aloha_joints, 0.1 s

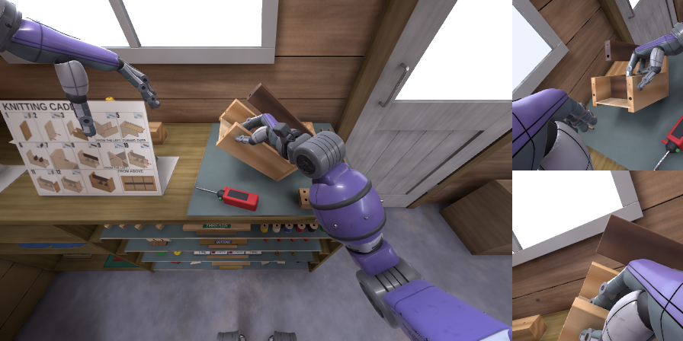R joints 48 14 -26 121 25 -60 67, 529 41 216, 22 83 -51, 97 -16 16, 10, tips 21 35 123, 26 60 126, 9 59 127, -10 43 56. L joints 105 72 -50 118 95 -83 12, 442 242 334, 0 0 -100, -82 58 0, 96, tips 15 12 123, 21 -106 124, 4 -106 126, -12 -107 121. Torso joints 441. Base. Head 0 49. Camera 159 1 501, 66 0 -75, 0 -100 0
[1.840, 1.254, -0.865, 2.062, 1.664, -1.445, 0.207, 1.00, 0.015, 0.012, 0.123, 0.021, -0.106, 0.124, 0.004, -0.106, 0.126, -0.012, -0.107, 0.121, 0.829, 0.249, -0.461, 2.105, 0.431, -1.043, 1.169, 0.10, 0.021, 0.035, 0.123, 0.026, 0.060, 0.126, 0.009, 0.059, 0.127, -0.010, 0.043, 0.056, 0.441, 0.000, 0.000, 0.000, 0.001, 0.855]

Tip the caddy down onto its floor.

[1.846, 1.251, -0.862, 2.060, 1.666, -1.450, 0.209, 1.00, 0.015, 0.013, 0.123, 0.021, -0.106, 0.125, 0.004, -0.106, 0.126, -0.012, -0.107, 0.121, 0.885, 0.215, -0.572, 2.061, 0.296, -1.123, 1.183, 0.00, 0.020, 0.067, 0.108, 0.021, 0.040, 0.118, 0.005, 0.038, 0.115, -0.011, 0.042, 0.056, 0.439, 0.000, 0.000, 0.000, -0.002, 0.852]
